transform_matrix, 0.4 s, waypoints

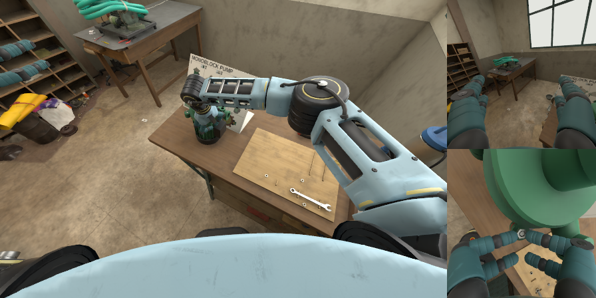R 554 14 193, 26 -17 -95, 53 -80 28, 9, tips 19 -12 109, 19 13 110, -19 12 110, -19 -12 109. L 477 426 527, 100 4 -7, 3 -99 -14, 112, tips 19 66 131, 19 -66 131, -19 -66 131, -19 66 131. Base. Camera 123 -3 676, 53 -4 -84, -8 -100 0
right matrix: 0.808 0.530 0.259 0.554 0.577 -0.800 -0.165 0.014 0.119 0.283 -0.952 0.193; gripper: 0.009; thumb: 0.019 -0.012 0.109; index: 0.019 0.013 0.110; middle: -0.019 0.012 0.110; ring: -0.019 -0.012 0.109
left matrix: 0.077 0.031 0.997 0.477 -0.136 -0.990 0.041 0.426 0.988 -0.139 -0.072 0.527; gripper: 0.112; thumb: 0.019 0.066 0.131; index: 0.019 -0.066 0.131; middle: -0.019 -0.066 0.131; ring: -0.019 0.066 0.131
base: 0.000 0.000 0.000

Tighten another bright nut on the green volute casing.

right matrix: 0.753 0.606 0.256 0.555 0.652 -0.741 -0.162 0.013 0.092 0.289 -0.953 0.193; thumb: 0.019 -0.012 0.110; index: 0.019 0.013 0.109
left matrix: 0.077 0.031 0.997 0.477 -0.137 -0.990 0.041 0.425 0.988 -0.140 -0.072 0.528
base: 0.000 0.000 0.001
